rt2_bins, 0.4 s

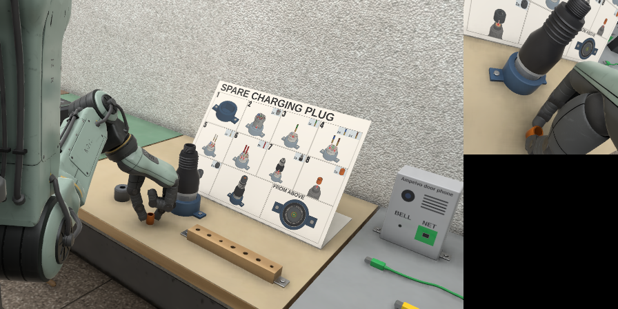R 421 49 25, 0 0 -100, 65 -76 0, 4, tips 20 36 148, 22 67 150, 8 52 86, -13 49 76. Camera -284 -412 504, 86 36 -36, 42 -90 12

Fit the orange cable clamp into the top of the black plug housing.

0 131 125 159 128 128 132 255 128 129 128 128 128 128 128 128 124 128 128 125
